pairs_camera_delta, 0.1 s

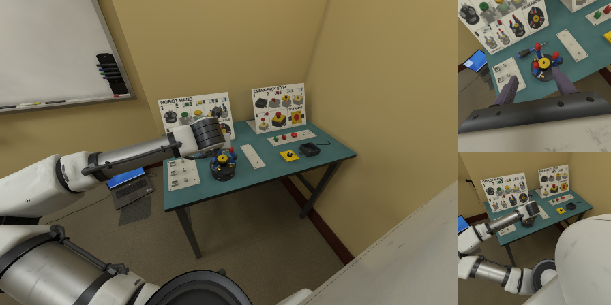R -55 -25 558, -4 6 100, 100 -3 4, 70. Base. Head -26 41. Camera 1456, 0 -76 -65

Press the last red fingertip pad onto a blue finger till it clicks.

position x=+0 y=+1 z=-2 rotation rx=-0.1 ry=+0.0 rz=+0.0 | head pan=+0.2 tilt=+0.0
